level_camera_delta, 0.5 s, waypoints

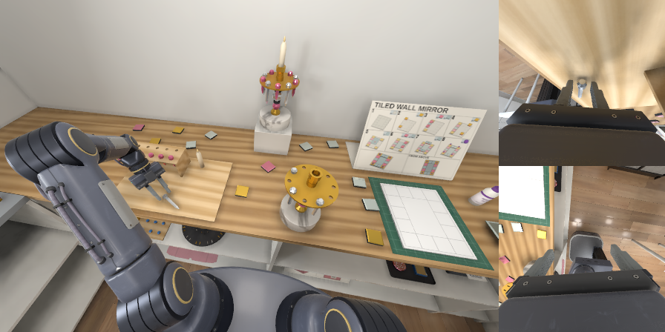R 499 311 -1, 0 100 0, 7 0 -100, 110. L -345 620 392, 40 86 -31, 62 0 79, 33. Base. Head 8 49. Camera 1504, 0 75 66, 100 0 0

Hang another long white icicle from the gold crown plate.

R501500500500500500500 L498508500500500500500 B500500501
